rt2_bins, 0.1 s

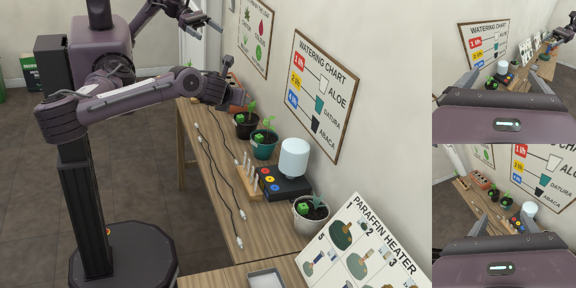R 409 -295 448, 52 66 -53, 80 -59 5, 72. L 445 156 488, 52 -81 -26, -84 -54 2, 110. Base. Camera 81 -1251 1000, 23 78 -58, 97 -26 3

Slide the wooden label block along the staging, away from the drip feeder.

0 132 136 116 114 133 132 88 128 128 128 128 128 128 0 128 128 128
